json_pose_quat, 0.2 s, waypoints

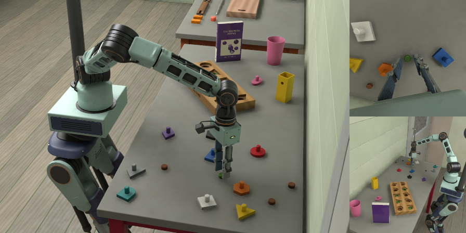R 541 -205 942, 0 0 -100, -62 79 0, 38. Base. Camera 677 -1547 1949, -19 84 -52, 98 22 1
{"arm": {"position": [0.541, -0.205, 0.942], "rotation": [0.001, -0.326, 0.946, 0.000], "gripper": 0.038}, "base": [0.000, 0.000, 0.000]}

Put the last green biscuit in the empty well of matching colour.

{"arm": {"position": [0.541, -0.205, 0.935], "rotation": [0.002, -0.326, 0.946, 0.000]}}
